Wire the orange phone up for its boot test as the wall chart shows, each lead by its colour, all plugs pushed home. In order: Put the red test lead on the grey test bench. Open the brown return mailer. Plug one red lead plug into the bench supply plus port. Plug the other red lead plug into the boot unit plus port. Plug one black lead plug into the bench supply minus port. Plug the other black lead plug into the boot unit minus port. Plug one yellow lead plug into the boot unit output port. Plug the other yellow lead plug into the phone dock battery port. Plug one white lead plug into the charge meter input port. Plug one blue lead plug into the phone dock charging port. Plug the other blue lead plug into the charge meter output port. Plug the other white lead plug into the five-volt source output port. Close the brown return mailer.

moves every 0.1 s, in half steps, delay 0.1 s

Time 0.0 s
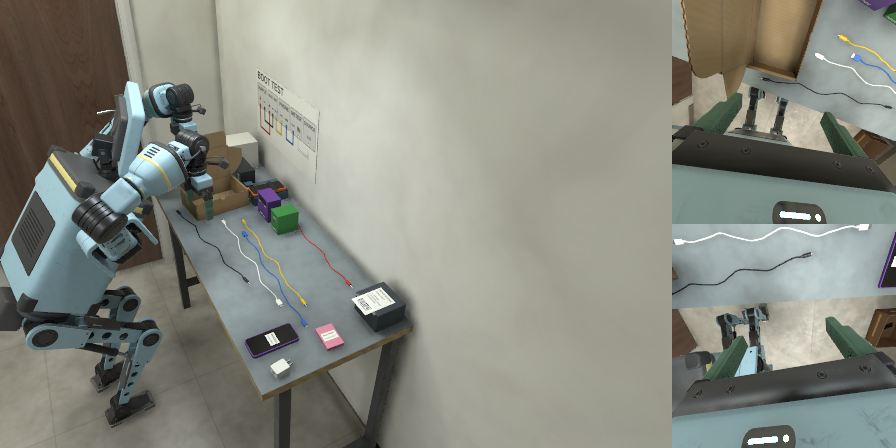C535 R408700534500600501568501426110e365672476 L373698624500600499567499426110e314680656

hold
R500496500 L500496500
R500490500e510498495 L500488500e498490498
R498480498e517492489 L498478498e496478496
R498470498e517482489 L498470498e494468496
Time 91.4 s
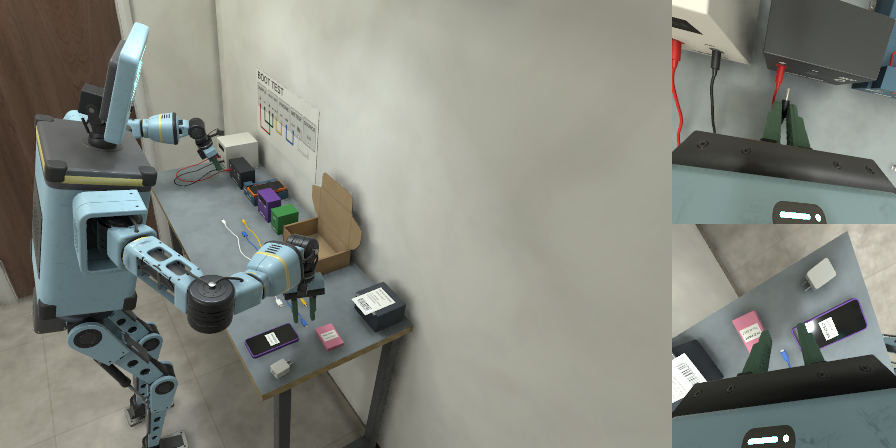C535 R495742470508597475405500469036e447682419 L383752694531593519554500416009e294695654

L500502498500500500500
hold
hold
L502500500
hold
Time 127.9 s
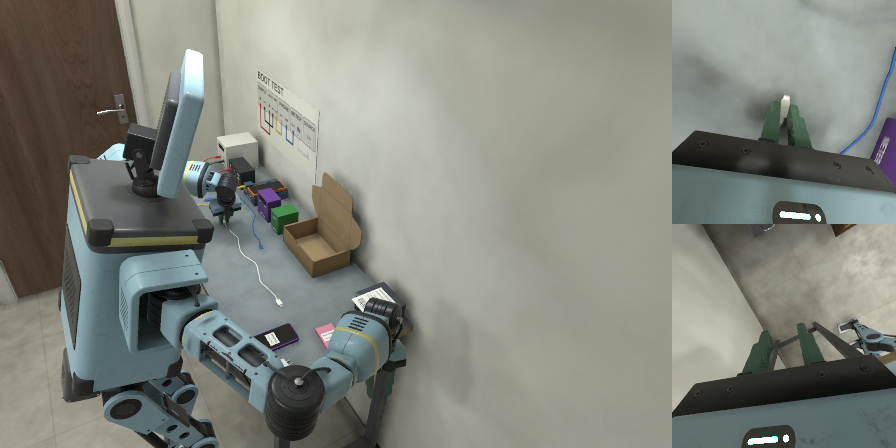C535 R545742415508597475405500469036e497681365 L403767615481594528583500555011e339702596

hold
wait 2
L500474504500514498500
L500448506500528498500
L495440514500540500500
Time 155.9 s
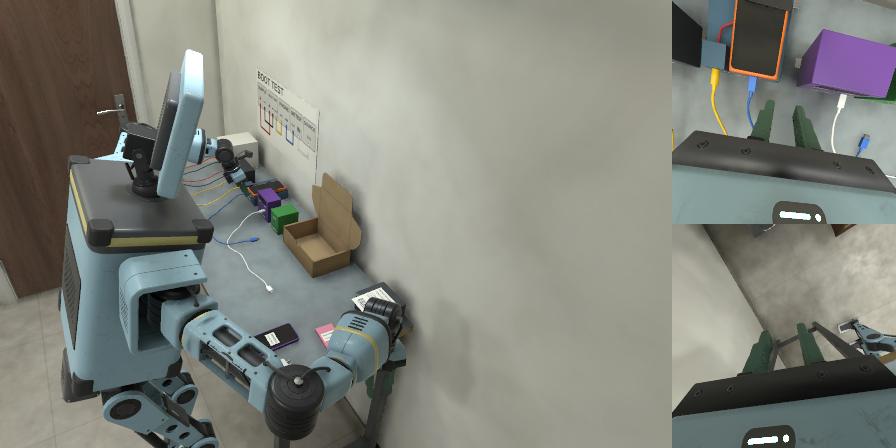C535 R545742415508597475405500470036e497681365 L423748635530593519551500414027e337677600

L532500400500506500500
L532500400e518494505
L532502400498506502500e526492508
L534500400e532494508
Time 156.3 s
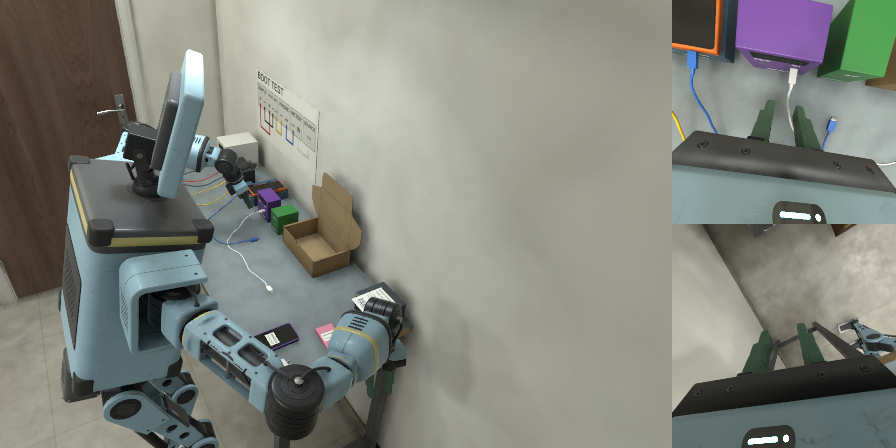C535 R545742415508597475405500469036e497681365 L431748613531594517548501412027e340676601

L532504400500506500500e540498508
L532508402500506500500
L525532421498506502500
L519550447498506500500
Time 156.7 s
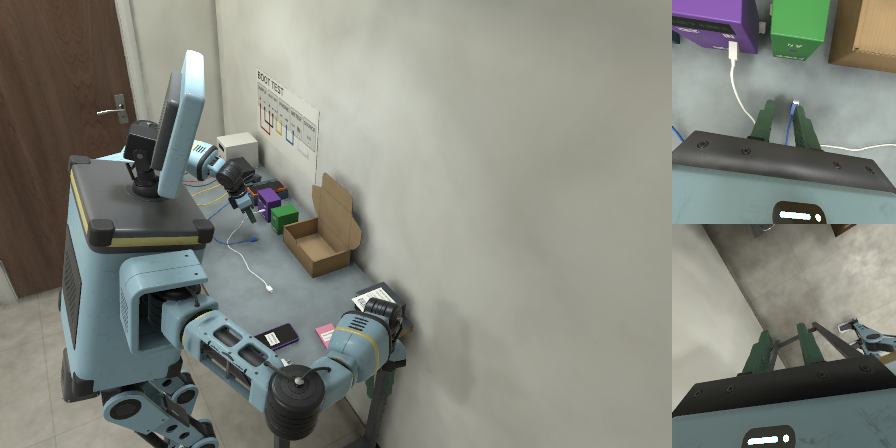C535 R545742415508597476405500469036e497681365 L438750593531594516544501410027e350677603

L508564472
L502558492
L500534500
L500512500
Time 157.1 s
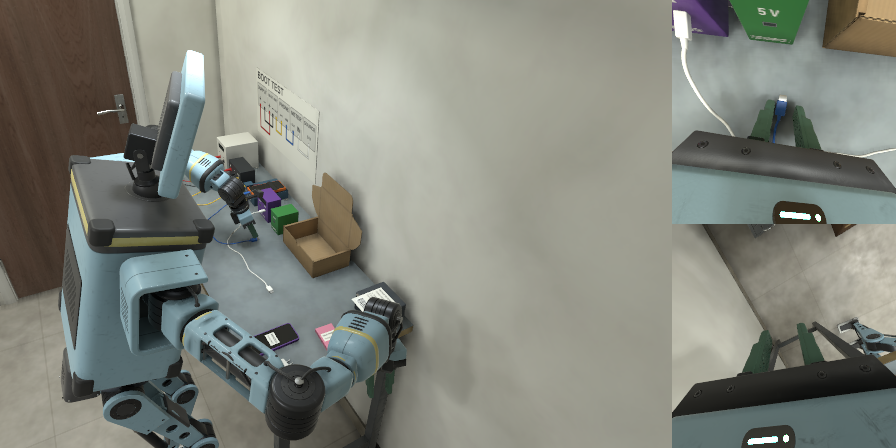C535 R545742415508597475405500469036e497681365 L439762590531594515543501410027e355681603

hold
hold
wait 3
L494514500500496500500
L488526499500494500500
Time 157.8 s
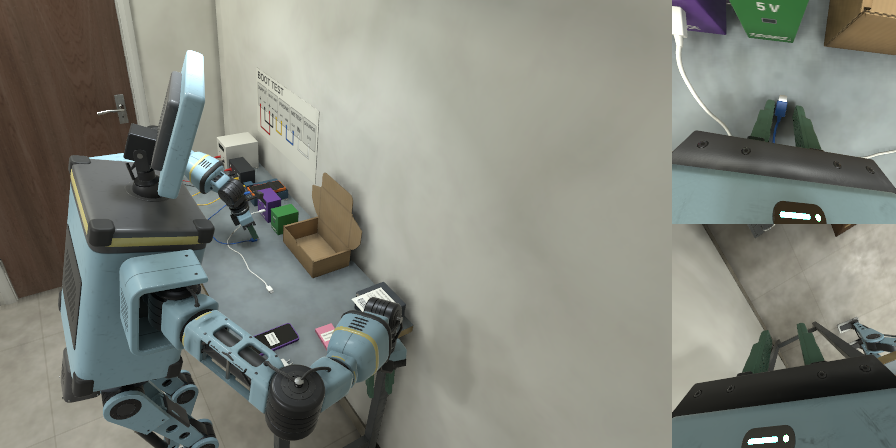C535 R545742415508597475405500469036e497681365 L438763590531594515544500410027e355681603

L490528499
L498522500
L500514500
L500504500e504494500
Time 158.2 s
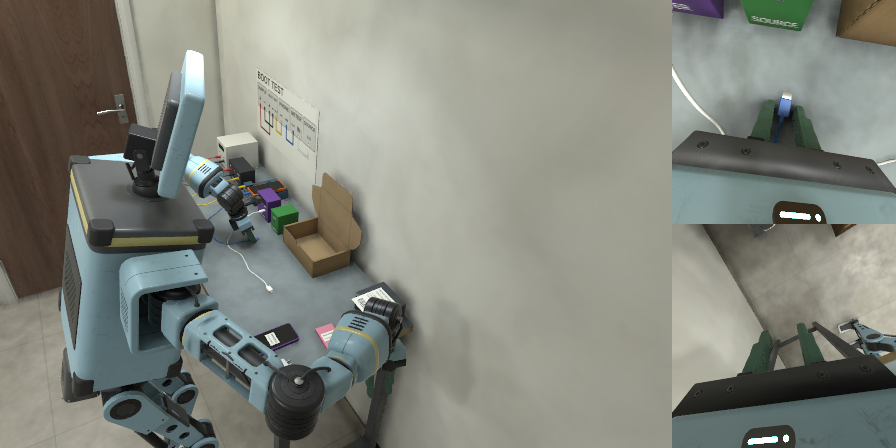C535 R545742415508597475405500469036e497681365 L437768590530594516545500411027e355683603

hold
hold
hold
hold
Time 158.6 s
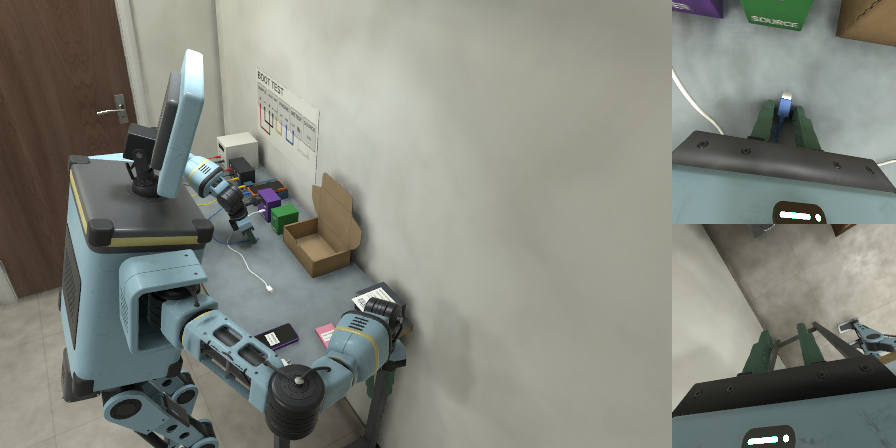C535 R545742415508597475405500469036e497681365 L437768590531594516545500411027e355682603

L500502500500500500473
hold
hold
hold
hold
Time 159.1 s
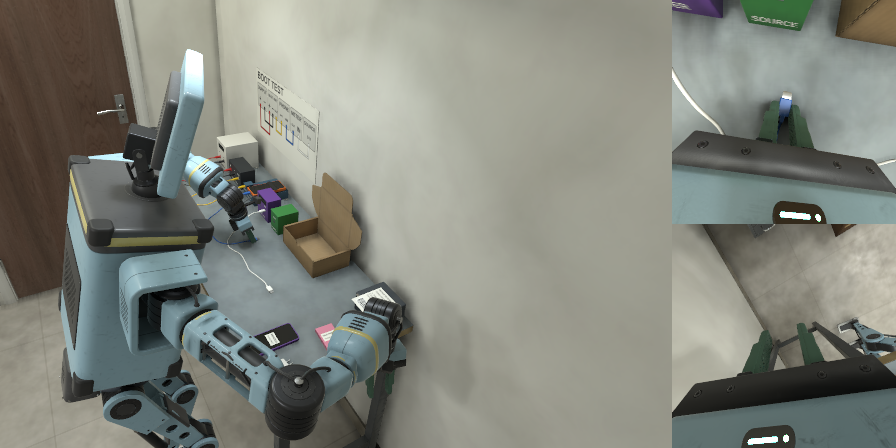C535 R545742415508597475405500469036e497681365 L437768590531594516545500411015e355682603

hold
L497464510
L493428522
L484414539500498500500
L473424556500496500500
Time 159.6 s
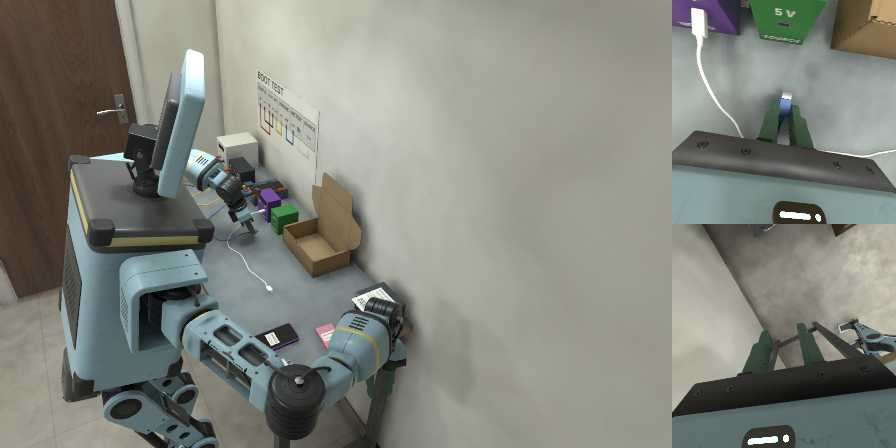C535 R545742415508597476405500469036e497681365 L435755594531594516546500411015e348678602

L461444578500494500500
L453468589500494500500
L448484595500492500500
L450494595502492498500
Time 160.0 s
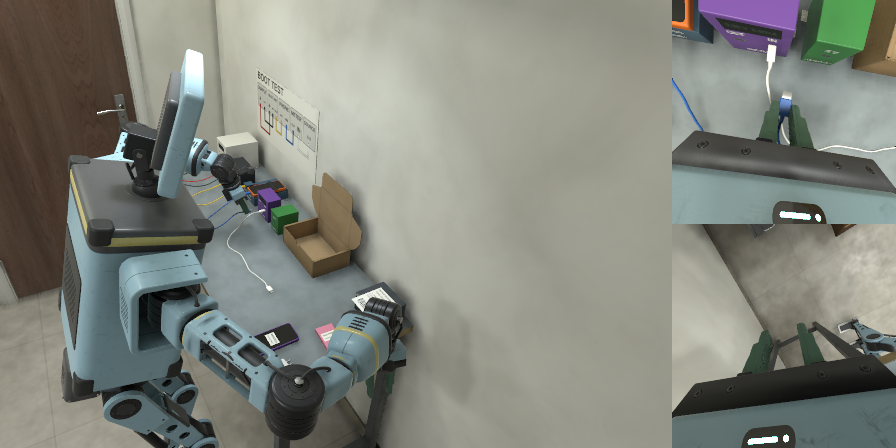C535 R545742415508597476405500469036e497681365 L425747613530594517550499413015e335677599

L458504598502494498500
L472512596502494500500
L499520578
L521524553502496500500e539496514
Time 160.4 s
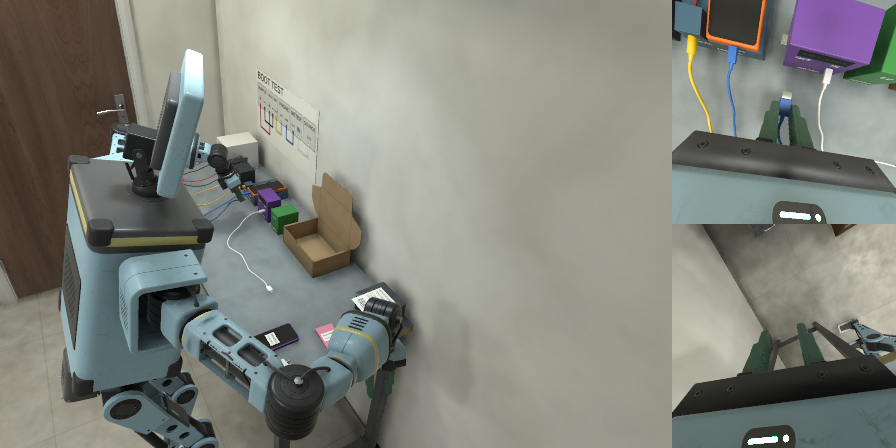C535 R545742415508597475405500469036e497681365 L419749632530593519554500416015e333678598

L518518527
L508504508
hold
hold
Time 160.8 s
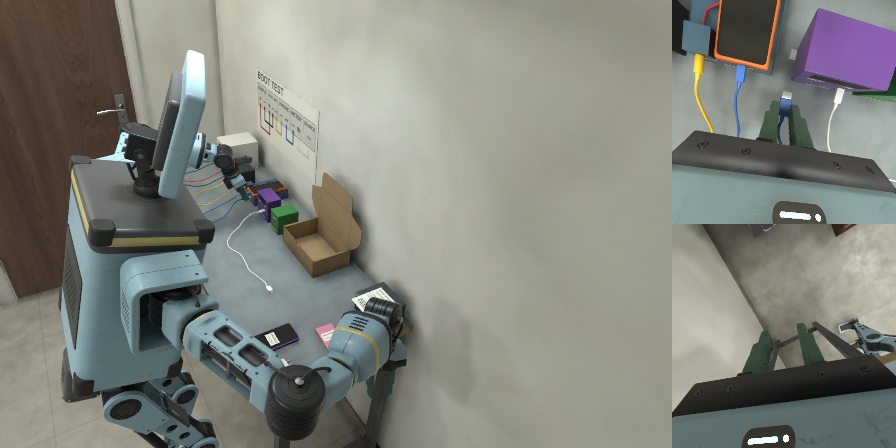C535 R545742415508597476405500469036e497681364 L422751636530593520555500416015e337677600

hold
hold
hold
hold
L511510487
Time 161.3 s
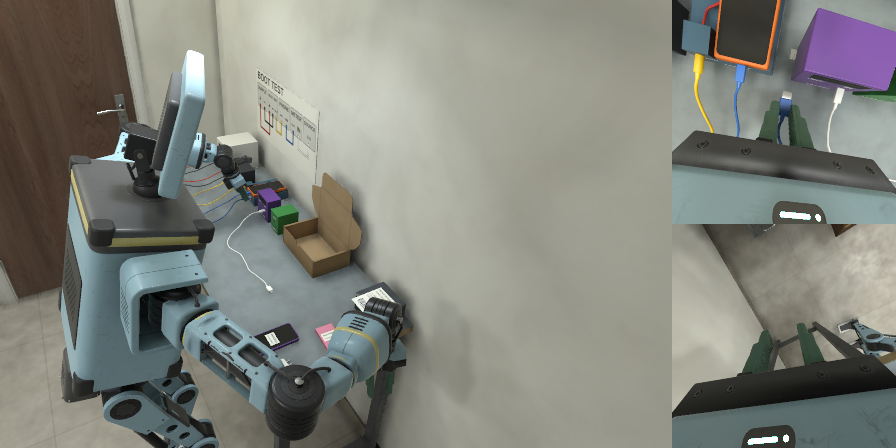C535 R545742415508597475405500469036e497681365 L422751636530593520555500416015e337677600

L524518475498502500500
L530522474
L531520480
L527514492
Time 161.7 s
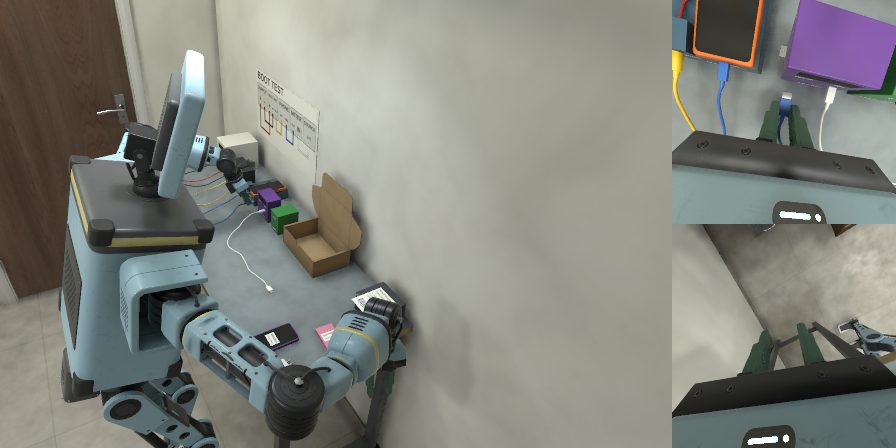C535 R545742415508597475405500469036e497681365 L427755631530593519554500416015e342678601

L520508501
L512502505
hold
hold
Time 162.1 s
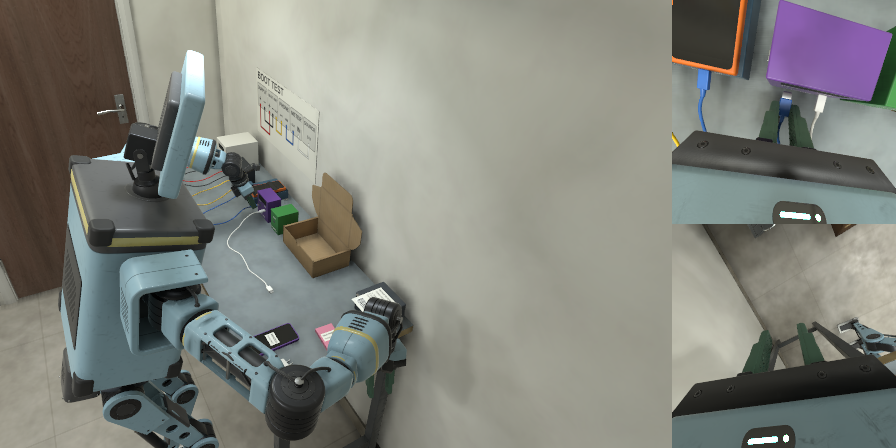C535 R545742415508597475405500469036e497681365 L431757631530593519554500416015e345678602

hold
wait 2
L504500502
L508500504
L510500507
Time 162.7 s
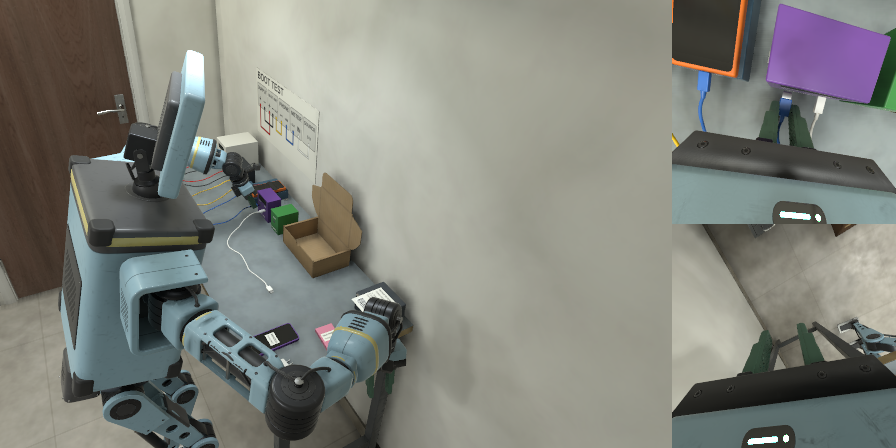C535 R545742415508597475405500469036e497681365 L431756632530593519554500416015e345678602

L510500507
L512498507
L514498507
L517500509
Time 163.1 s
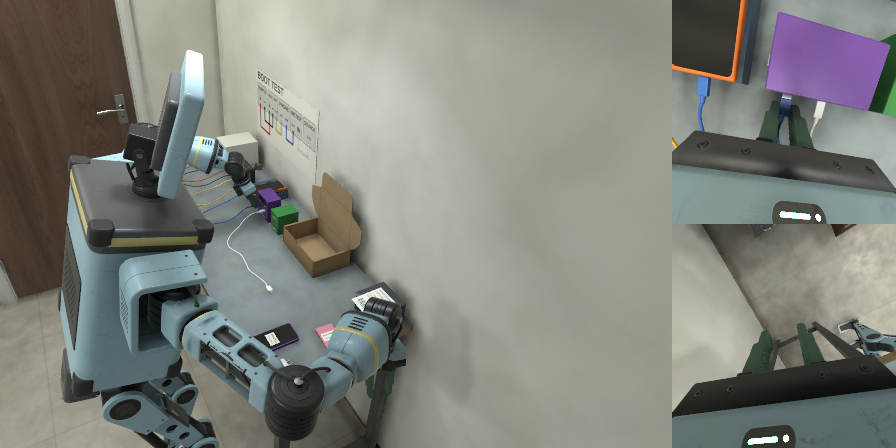C535 R545742415508597476405500469036e497681365 L432757633529594518554500416015e348678602

L519500511
L521500513
L519500511
L502500500
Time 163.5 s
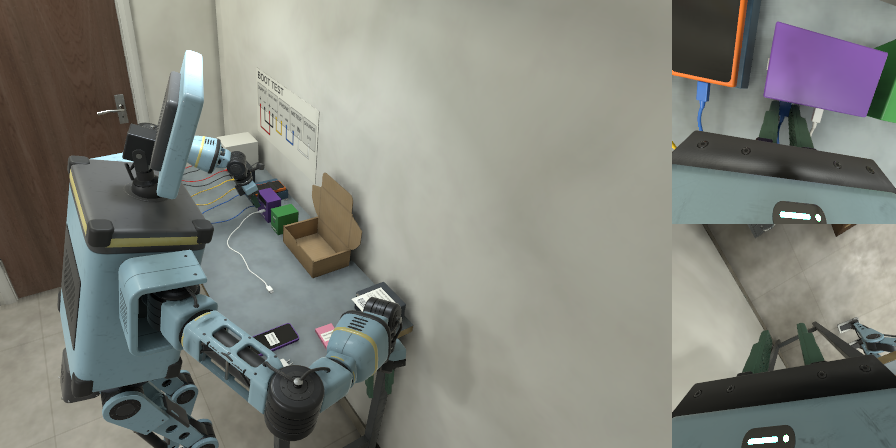C535 R544742414508597476405501469036e497681365 L433757633528594518554500416015e350679603

L502500500502500496500
L504500500
hold
hold
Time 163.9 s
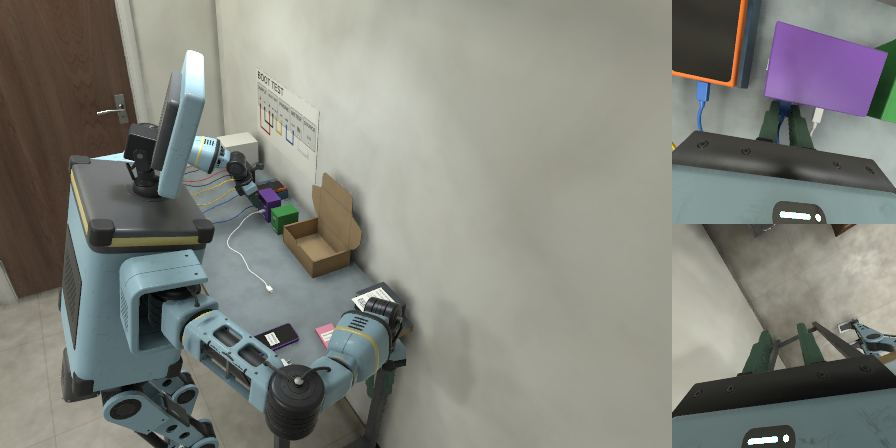C535 R545742415508597476405500470036e497681365 L433757633529594519554500416015e349679603

hold
L504500500500502498513
L502500498
L502500498502500498500
hold
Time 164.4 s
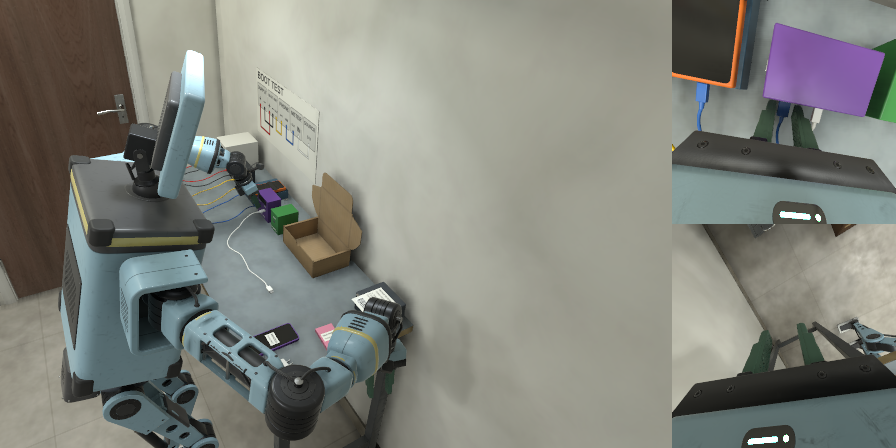C535 R545742415508597475405500470036e497681364 L434757633530593519554500416028e348679603

hold
hold
hold
hold
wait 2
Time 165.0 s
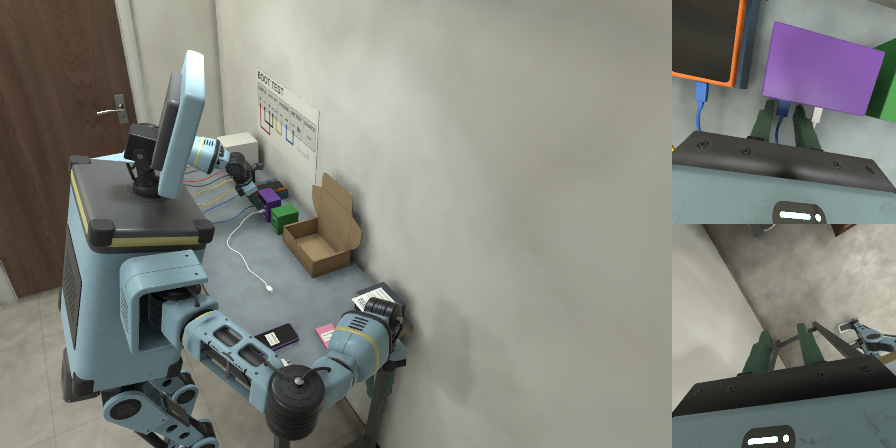C535 R545742415508597475405500469036e497681365 L434757633530593519554500416028e348679602

L496500500
hold
hold
hold
L501468482500506500500
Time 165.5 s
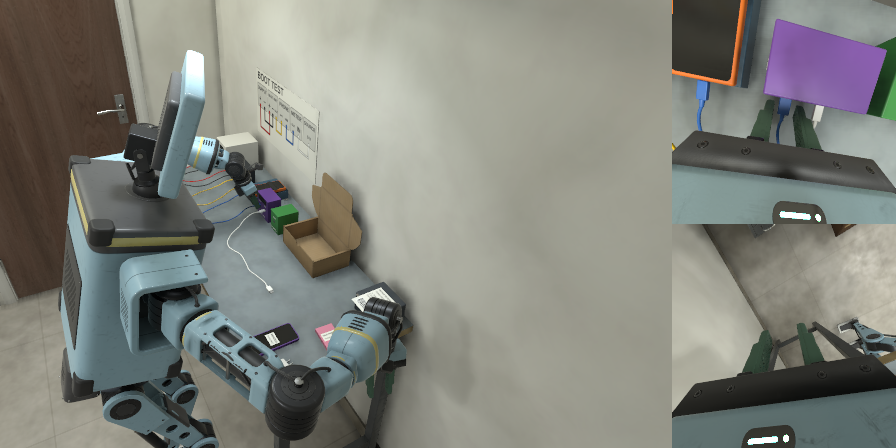C535 R545742415508597475405500469036e497681365 L433757633530593519554500416028e348679602

L504438460500516500500
L512432433500526500500
L521444411498534502500
L530456402498540502500
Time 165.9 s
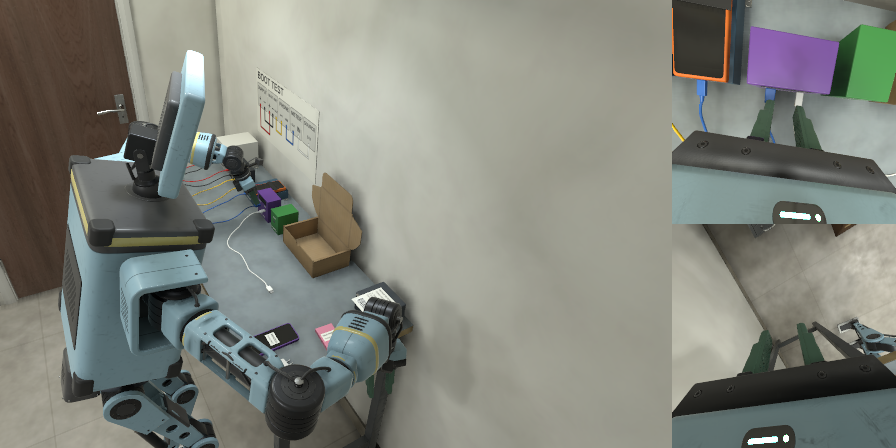C535 R545742415508597476405500469036e497681365 L435745622533593515541500409028e344676602

L532468396500542500500e516486503
L532478394500542500500e526486504
L531482392498542500500e534490504
L531490390498542502500e540492506
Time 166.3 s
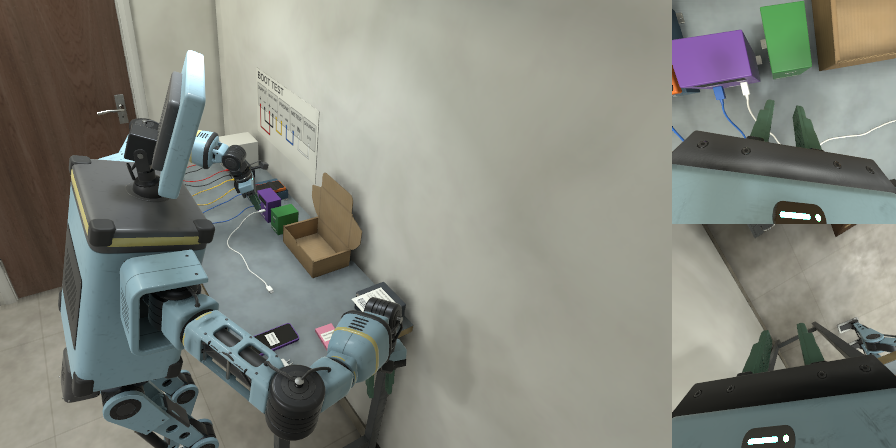C535 R545742415508597476405500470036e497681365 L442738599536593504511500401028e349673602

L531498392500542502500e550494507
L533498392500542500500e554494505
L531500392498540500500e562494502
L529504390498540500500e570496498
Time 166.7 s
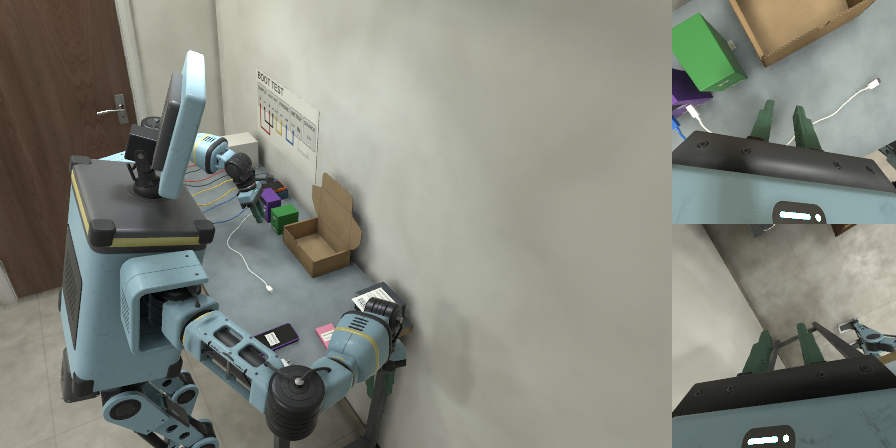C535 R545742415508597476405500470036e497681364 L449737576534594493479500402028e361672603

L531508392500542500500e580498495
L531514392500542500500e585502491
L528526394500542500500e589508485
L526534399500542500500e589514479
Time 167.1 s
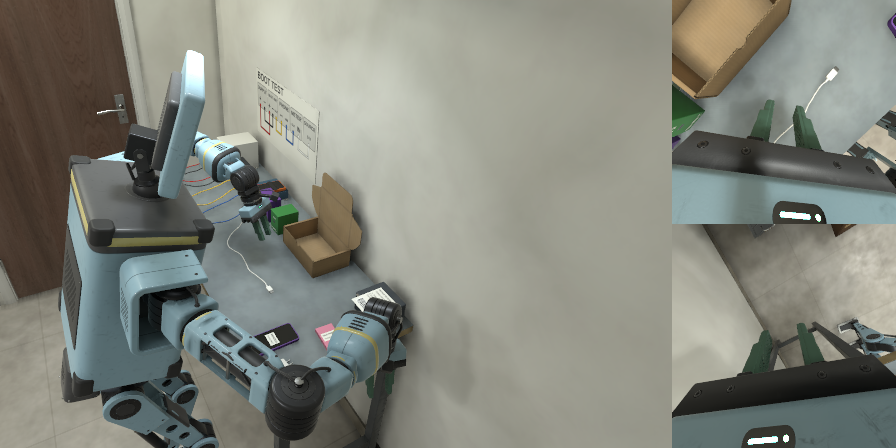C535 R545742415508597475405500469036e497681365 L456740552530594482450500414028e380672601

L526546403498540500500e588524475
L523558413498536500500
L519566425500532500500
L513568449500522500500
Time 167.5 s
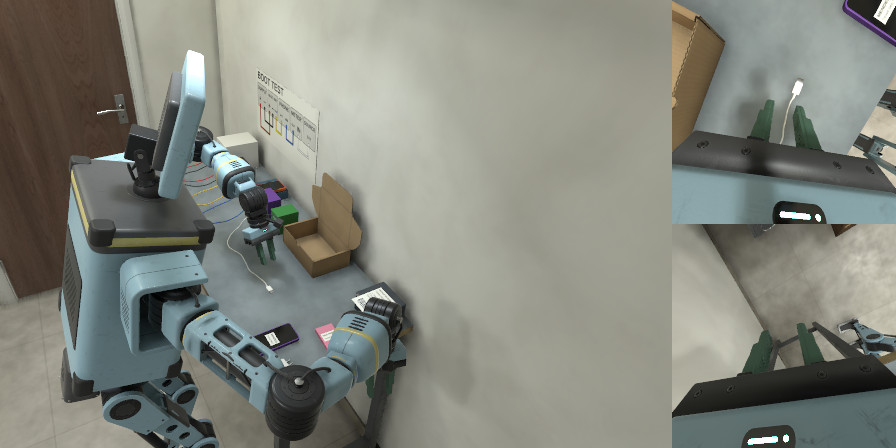C535 R545742415508597475405500469036e497682364 L462751531523594474427499432028e398679595

L505560476500510498500
L500538492500504498500
hold
hold
